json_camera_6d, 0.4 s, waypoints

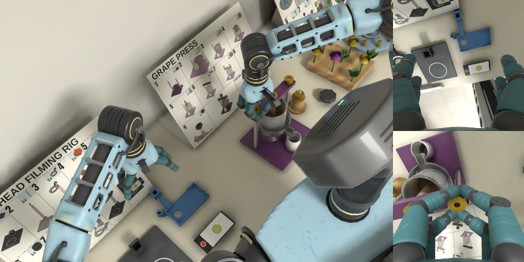R 167 -58 992, 13 56 82, -85 49 -20, 0, tips 20 -5 128, 19 9 131, -19 3 127, -19 -7 130. L -119 110 871, 13 56 82, 85 -49 20, 112, tips 19 66 131, 19 -66 131, -19 -66 131, -19 66 131. Base. Camera 1014, -13 -55 -82
{"right": {"position": [0.167, -0.058, 0.992], "rotation": [0.511, 0.671, -0.537, -0.849, 0.490, -0.195], "gripper": 0.000, "thumb": [0.020, -0.005, 0.128], "index": [0.019, 0.009, 0.131], "middle": [-0.019, 0.003, 0.127], "ring": [-0.019, -0.007, 0.130]}, "left": {"position": [-0.119, 0.110, 0.871], "rotation": [-0.510, -0.672, 0.537, 0.850, -0.489, 0.196], "gripper": 0.112, "thumb": [0.019, 0.066, 0.131], "index": [0.019, -0.066, 0.131], "middle": [-0.019, -0.066, 0.131], "ring": [-0.019, 0.066, 0.131]}, "base": [0.000, 0.000, 0.000]}

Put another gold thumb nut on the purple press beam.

{"right": {"position": [0.167, -0.057, 0.992], "rotation": [0.814, 0.411, -0.410, -0.565, 0.724, -0.396], "gripper": 0.023, "thumb": [0.019, -0.019, 0.131], "index": [0.019, 0.019, 0.131], "middle": [-0.019, 0.021, 0.130], "ring": [-0.019, -0.021, 0.131]}, "left": {"position": [-0.120, 0.110, 0.871], "rotation": [-0.510, -0.672, 0.537, 0.850, -0.489, 0.196], "gripper": 0.112, "thumb": [0.019, 0.066, 0.131], "index": [0.019, -0.066, 0.131], "middle": [-0.019, -0.066, 0.131], "ring": [-0.019, 0.066, 0.131]}, "base": [0.000, 0.000, 0.000]}
